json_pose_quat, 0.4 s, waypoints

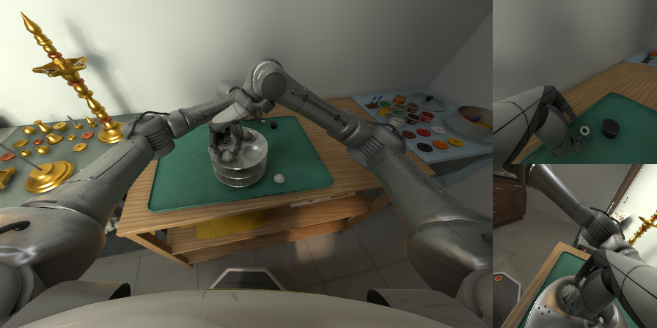R 477 67 170, -20 -2 -98, -10 99 0, 18, tips 15 27 134, 17 73 135, 7 48 70, -11 45 62. L 836 -51 48, -10 -49 -87, -98 21 0, 19, tips 14 -26 134, 16 -75 135, 7 -47 80, -11 -43 72. Camera 133 1 537, 63 1 -78, 2 -100 0
{"right": {"position": [0.477, 0.067, 0.170], "rotation": [0.103, 0.051, -0.993, 0.005], "gripper": 0.018, "thumb": [0.015, 0.027, 0.134], "index": [0.017, 0.073, 0.135], "middle": [0.007, 0.048, 0.070], "ring": [-0.011, 0.045, 0.062]}, "left": {"position": [0.836, -0.051, 0.048], "rotation": [0.200, 0.608, -0.751, 0.164], "gripper": 0.019, "thumb": [0.014, -0.026, 0.134], "index": [0.016, -0.075, 0.135], "middle": [0.007, -0.047, 0.080], "ring": [-0.011, -0.043, 0.072]}}

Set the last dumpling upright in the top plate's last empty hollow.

{"right": {"position": [0.468, 0.061, 0.184], "rotation": [0.100, 0.056, -0.993, 0.006], "gripper": 0.023, "thumb": [0.014, 0.023, 0.134], "index": [0.017, 0.078, 0.135], "middle": [0.007, 0.047, 0.076], "ring": [-0.011, 0.044, 0.068]}, "left": {"position": [0.837, -0.051, 0.048], "thumb": [0.015, -0.025, 0.134], "ring": [-0.011, -0.044, 0.071]}}
